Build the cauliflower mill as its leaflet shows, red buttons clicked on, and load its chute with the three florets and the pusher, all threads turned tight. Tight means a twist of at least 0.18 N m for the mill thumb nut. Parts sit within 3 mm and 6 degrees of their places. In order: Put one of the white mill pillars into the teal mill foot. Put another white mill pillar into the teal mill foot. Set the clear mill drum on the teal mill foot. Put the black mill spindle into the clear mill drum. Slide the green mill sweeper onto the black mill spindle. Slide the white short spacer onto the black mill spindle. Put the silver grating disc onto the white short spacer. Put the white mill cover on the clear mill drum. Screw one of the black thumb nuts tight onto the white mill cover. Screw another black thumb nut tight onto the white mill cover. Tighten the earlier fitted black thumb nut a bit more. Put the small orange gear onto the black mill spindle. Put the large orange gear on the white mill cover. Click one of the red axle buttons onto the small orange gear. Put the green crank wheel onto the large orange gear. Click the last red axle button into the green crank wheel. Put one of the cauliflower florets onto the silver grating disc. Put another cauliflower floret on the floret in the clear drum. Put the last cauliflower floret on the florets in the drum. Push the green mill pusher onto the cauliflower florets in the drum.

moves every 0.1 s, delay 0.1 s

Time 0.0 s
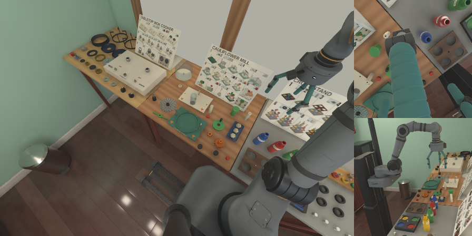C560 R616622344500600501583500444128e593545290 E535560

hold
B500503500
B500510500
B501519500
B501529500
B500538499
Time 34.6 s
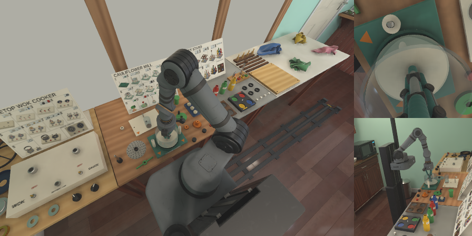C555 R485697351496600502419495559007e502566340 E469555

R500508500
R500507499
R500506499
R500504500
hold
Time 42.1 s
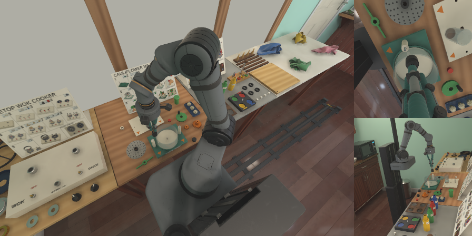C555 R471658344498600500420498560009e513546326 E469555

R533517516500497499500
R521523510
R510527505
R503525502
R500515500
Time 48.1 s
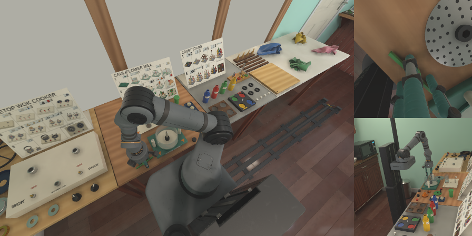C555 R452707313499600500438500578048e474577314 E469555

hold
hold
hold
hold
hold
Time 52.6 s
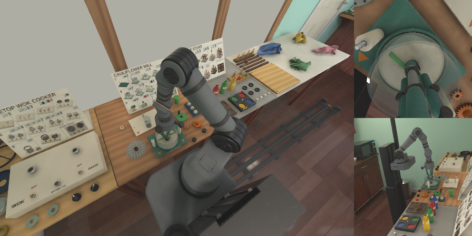C555 R484693351500600500451500587031e503564339 E469555

hold
hold
hold
hold
hold
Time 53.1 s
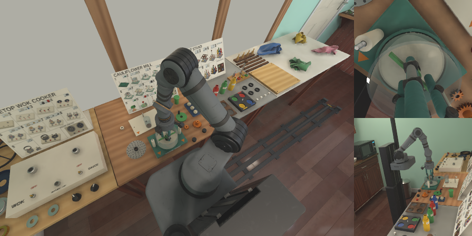C555 R484693351500600500451500587041e503564339 E469555

R500486500
R500471500
R500460500
R499457500
R490463503
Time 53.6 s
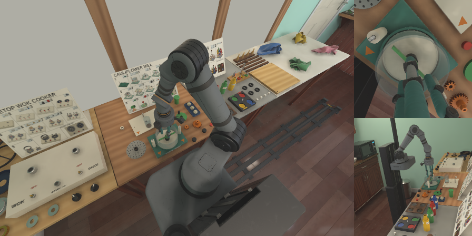C555 R484678351499600500451499587041e511553334 E469555

R479473506500500500503
R465483510
R453490514
R446497516
R445503516
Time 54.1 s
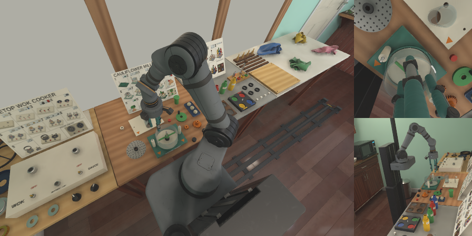C555 R465669356499600500451500587044e502553336 E469555

R446507515e461522513
R446509515
R447511515
R447514516
R448517516
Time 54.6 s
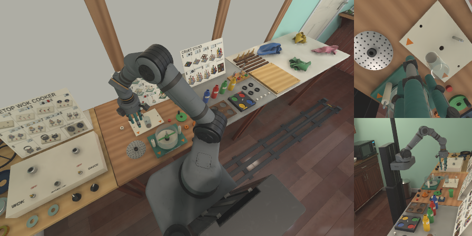C555 R436674364500600499451501587044e480566344 E469555

R449518515
R450521514501500501500
R452525514
R457531513
R465534511
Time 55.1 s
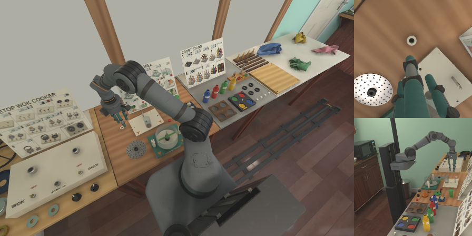C555 R413685370501600499451501587044e461580348 E469555

R479532507
R492527503
R499516501
hold
hold
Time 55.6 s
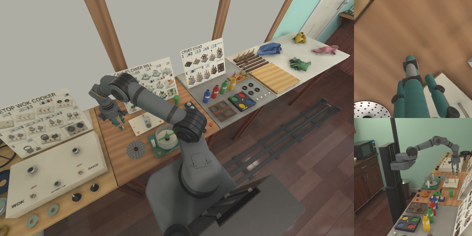C555 R405698372500600500451500587044e451594350 E469555

hold
R500510501
R500519501
R499522500
R499518500
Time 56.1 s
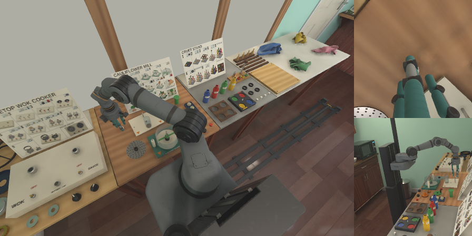C555 R405703373499600500451500587044e450596351 E469555

R500511499
R500503500
hold
R500500500500500500466
hold
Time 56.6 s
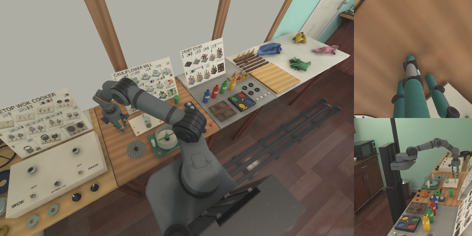C555 R405707373499600500451500587044e449600351 E469555

hold
hold
hold
hold
hold
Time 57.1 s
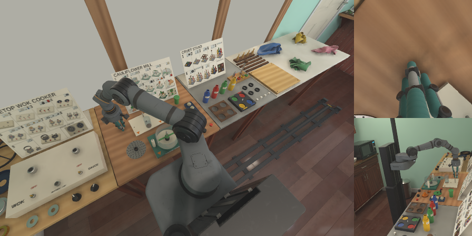C555 R405707373499600500451500587022e449600351 E469555

hold
hold
hold
R501488500
R505476499
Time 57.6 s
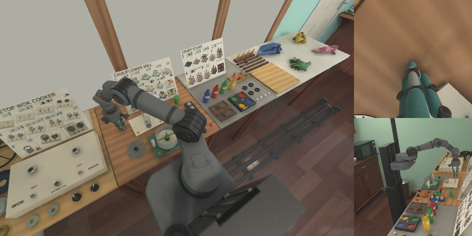C555 R405706372499600500451500587021e449600351 E469555

R516467496e519473497
R527465493
R535465490
R539468489
R541471488
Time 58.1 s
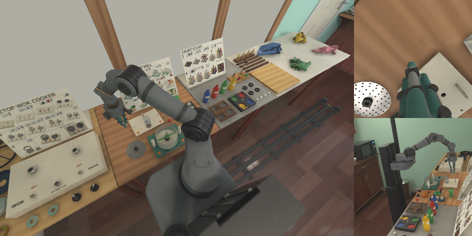C555 R419687369498600501450498587021e464580348 E469555

R543474488
R545475487
R545477487
R546478487
R546479487
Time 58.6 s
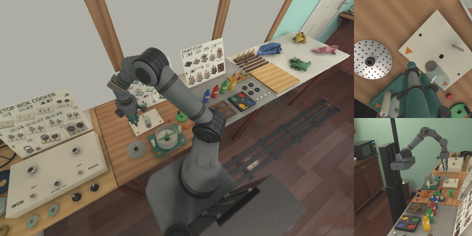C555 R440675363498600501451498587021e481566343 E469555

R547481487
R548482487
R548484486
R548485486
R548489486
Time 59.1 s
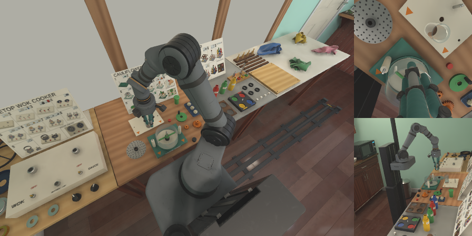C555 R467664355498600501451498587021e507551334 E469555

R546493487
R537500490
R526506493
R513514496
R504518499
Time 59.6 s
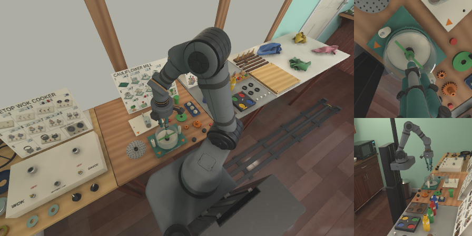C555 R484665351499600500451499587021e518547330 E469555

R501513500
hold
hold
R500499500
R499502500
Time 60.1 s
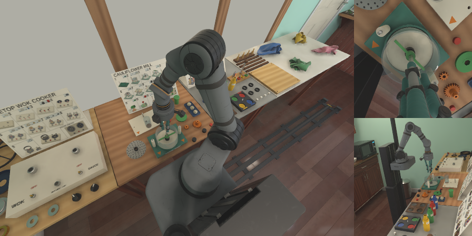C555 R485669351499600500451499587021e516549331 E469555

R499511500e494508503
R500520500e490512506
R501521500e488512508
R500517500e492510505
R500514500
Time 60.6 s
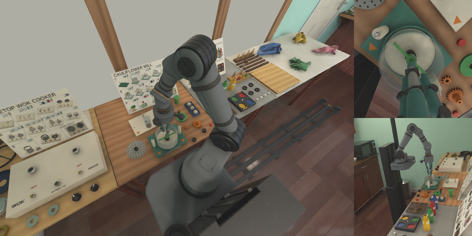C555 R485676351500600500451500587021e513553333 E469555

R500513500
R500518500
R500525500
R500524500
R500517500
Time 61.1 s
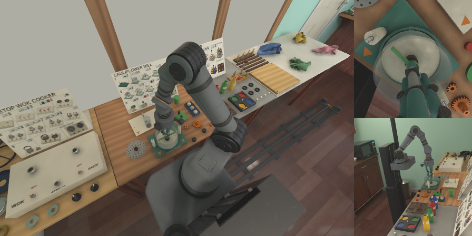C555 R485688350500600500451500587021e506560337 E469555

R500509500
hold
hold
R500500500500500500516
hold
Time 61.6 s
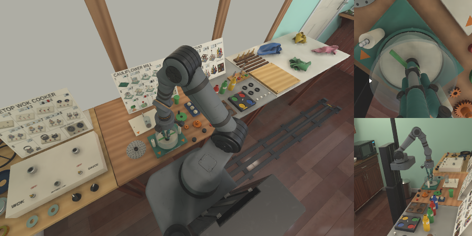C555 R485690351499600500451499587022e505562338 E469555

hold
hold
hold
hold
hold
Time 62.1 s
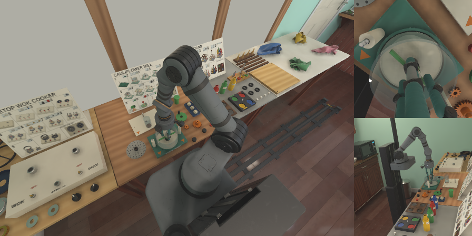C555 R485690351499600500451499587038e505562338 E469555

hold
R500488500
R500474500
R498464499
R496461498
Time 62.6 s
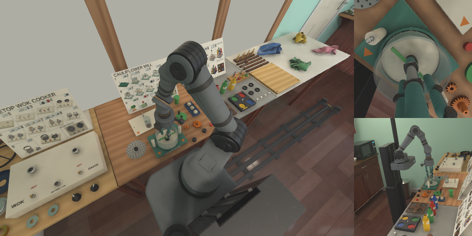C555 R484681350499600501451499587038e510555335 E469555

R488466496500502499500
R479475493499505499508
R467485490499507499500
R457494487500508500500
R453504485500508500500
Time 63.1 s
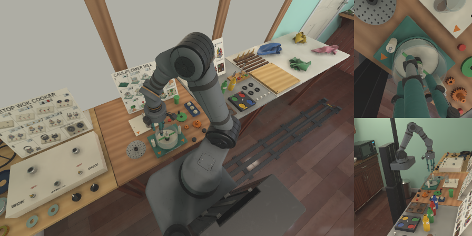C555 R471669346499600500459500591046e507551330 E469555

R453511485500508500500
R454517486500509500500e462520498
R455521486500508501500
R459526486500507501500
R462530488500507501500
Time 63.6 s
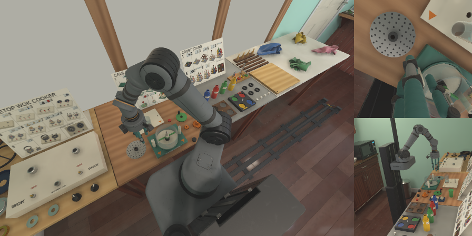C555 R447678338501600500473500596046e485561329 E469555

R467535490500506501500
R475538492500505502500
R486534496
R495526499
R499515501500500501500
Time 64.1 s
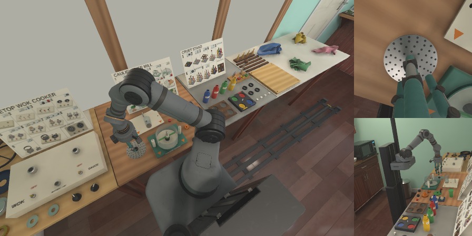C555 R436696334500600500480500598046e471575329 E469555

hold
hold
hold
R501509499
R500518499500499500500
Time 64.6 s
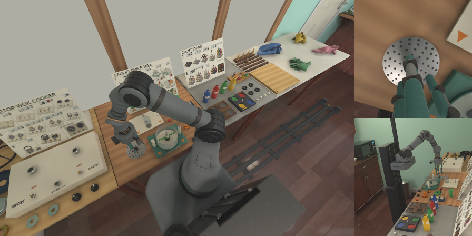C555 R436699334500600500480500598046e470577329 E469555

R500521500
R499517500
R500510500
hold
hold
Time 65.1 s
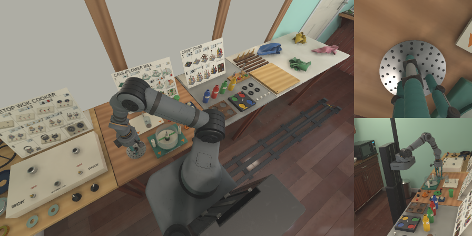C555 R436706334500600500479500598046e467582330 E469555

R500500500500499500466
hold
hold
hold
hold
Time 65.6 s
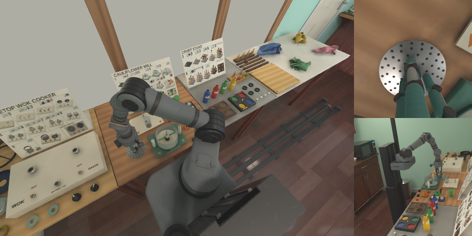C555 R436706334500600500478500598030e467582330 E469555

hold
hold
hold
hold
hold
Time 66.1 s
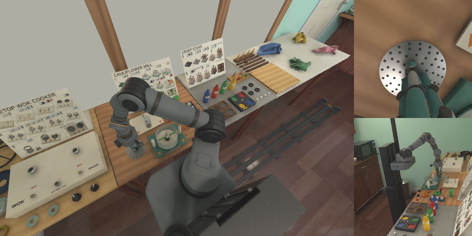C555 R436706334500600500478500598023e467582330 E469555

R500486500
R500471500
R503458501e522471497
R507451502e527468497
R514449504e529463499
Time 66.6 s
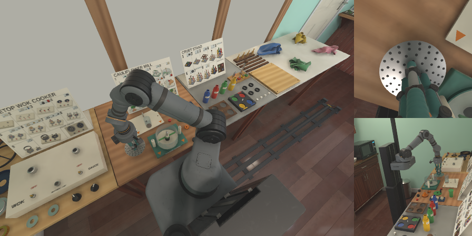C555 R437693335499600500478500598023e472574329 E469555

R520451507e532465500
R527456510
R534459511
R540465512500499499500
R543471514
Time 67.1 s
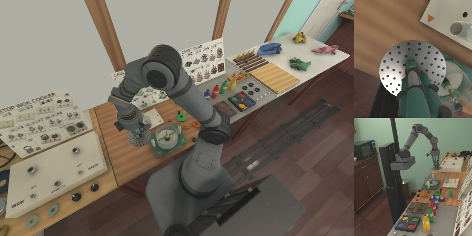C555 R450668339499600500478500598023e491556328 E469555

R547478515
R549484516
R550493516500499499500
R547503515
R537514512
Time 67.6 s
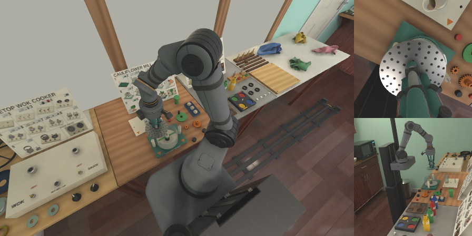C555 R475660348499600500476499597023e514547328 E469555

R525522508
R513526504
R505524501500499500500
R501514500
R500504500500500500500
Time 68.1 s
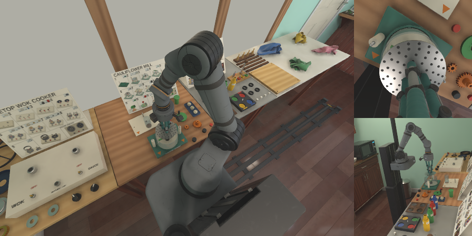C555 R485671350499600500476500597023e515550332 E469555

hold
R500500500
R500502500500501500500
R500509500500506500500
R500516499500510500500
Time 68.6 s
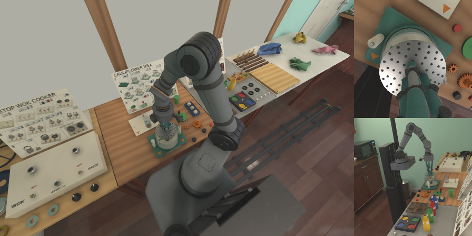C555 R484672351500600500477500597023e514550332 E469555

R500516500500507500500
R500512500e496509502
R500514500500496500500
R500518499500492500500
R500519500500492500500
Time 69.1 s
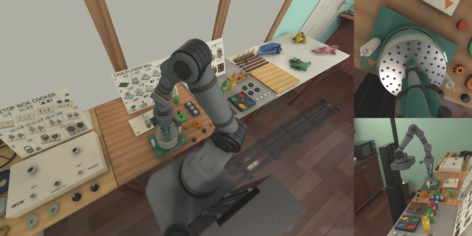C555 R484682351500600500480500598023e508557336 E469555

R500516500500494500500
R501509500
hold
hold
hold
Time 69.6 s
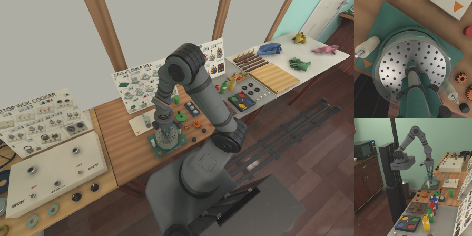C555 R484686351500600500475500597023e506560337 E469555

R500501500500499500517
hold
R500501500500500500500
hold
hold
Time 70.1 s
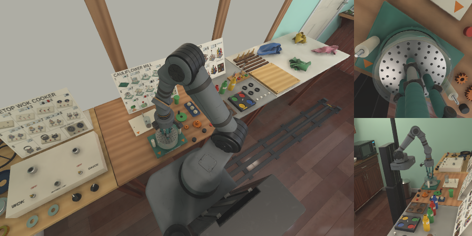C555 R485687351500600500474500597040e506560337 E469555

hold
hold
hold
R500487500
R499473501
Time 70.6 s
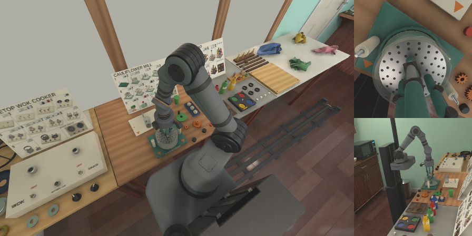C555 R485686350500600500474500597040e506560337 E469555

R495464504500501500500
R490464508500503500526
R480468516500505500500
R471476524500507499500
R463486530500509499500
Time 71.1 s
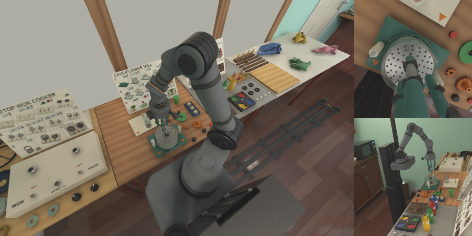C555 R478668355499600500479500598047e513551333 E469555

R459494533500510500500
R458503534500510500500
R459510533501510500500
R464517529501508500500
R472522523501506501500e476525518
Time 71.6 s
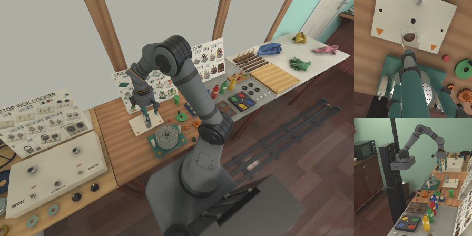C555 R457669372500600499497501600066e498558344 E469555

R483524514501504501500
R494522505
R499513501
R500505500501500501500
hold
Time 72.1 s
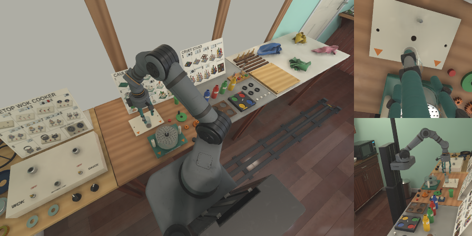C555 R451679377500600499502501600066e489568351 E469555

hold
R499513500
R498527501
R499531501
R500526501
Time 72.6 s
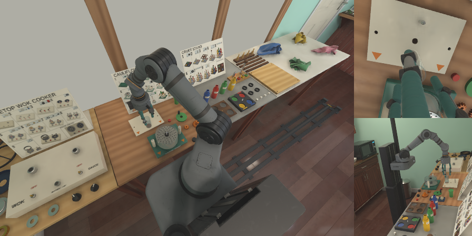C555 R451686377500600500502500600066e487571352 E469555

R501515500
hold
hold
R500499500500500500464
R500500500
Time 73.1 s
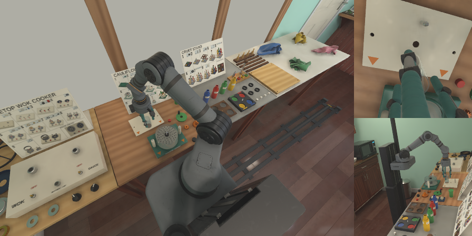C555 R451691377500600500502500600066e485575354 E469555

hold
hold
hold
hold
hold
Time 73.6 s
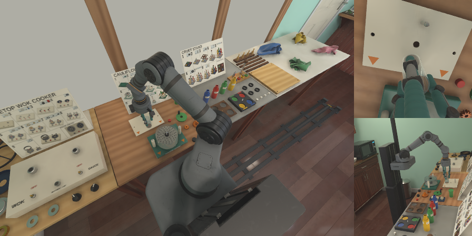C555 R451691377500600500502500600043e485575354 E469555

hold
hold
hold
R500487500
R501473499
